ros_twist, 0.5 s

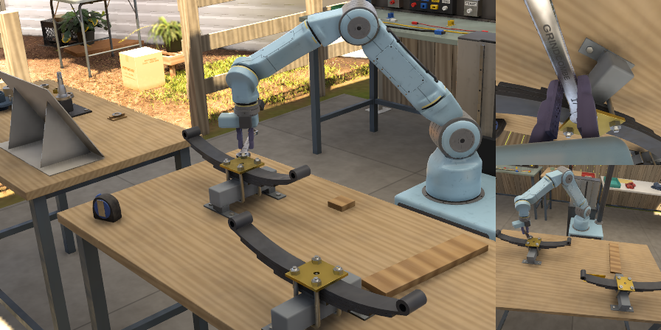R 466 -378 123, 1 1 -100, -66 75 0, 18. Camera 1645 1115 824, -57 -73 -37, -77 64 -7

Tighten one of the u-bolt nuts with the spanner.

twist: {linear: {x: -0.021, y: 0.045, z: 0.000}, angular: {x: -0.01, y: 0.01, z: -0.72}}
gripper: {position: 0.000}
